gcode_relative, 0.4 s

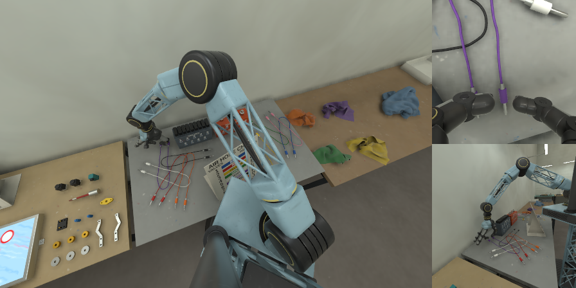R 243 741 49, -1 3 -100, -34 94 3, 22, tips 0 -24 158, 30 125 157, 0 22 160, -30 125 157. Camera -2 230 866, 42 18 -89, 40 -92 0

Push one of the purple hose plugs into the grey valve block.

G91 G1 X-4.1 Y-2.5 Z-37.4 A-0.2 B0.1 C-0.5 S22.6
